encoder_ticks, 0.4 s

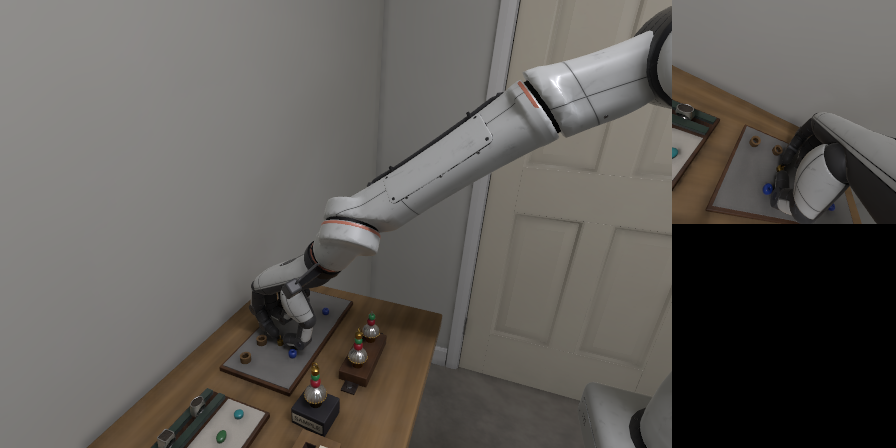R joints -4 20 109 -43 22 46, 696 17 18, 0 0 -100, 96 -27 0, 4, tips 24 48 154, 25 85 157, 9 62 105, -14 57 94, -30 55 85. Torso joints 461. Camera 391 516 497, 34 -85 -39, -93 -38 1
2008,2278,3290,1563,2295,2571,4,24,48,154,25,85,157,9,62,105,-14,57,94,-30,55,85,461

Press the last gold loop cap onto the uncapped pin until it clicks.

2007,2278,3289,1563,2295,2572,0,24,54,155,27,77,157,9,62,105,-14,57,94,-30,55,85,461
